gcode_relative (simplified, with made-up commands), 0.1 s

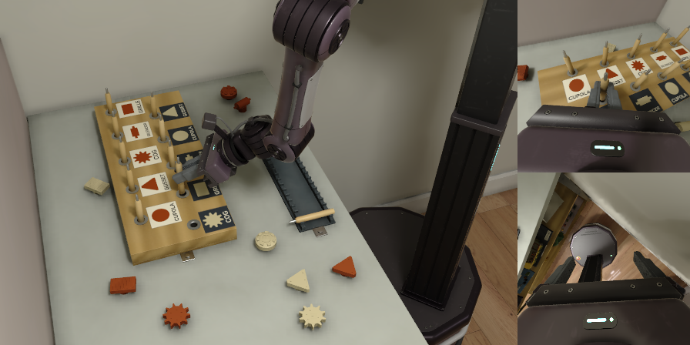R 278 -131 988, 0 0 -100, 0 -100 0, 110. L 381 503 892, 76 30 -57, 37 -93 0, 11. Base. Camera -206 1250 1788, 34 -64 -69, -88 -48 0

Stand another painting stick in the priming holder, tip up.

T2 G91 G1 X0.2 Y-0.5 Z-6.5 A0.0 B0.0 C0.0 S0.0
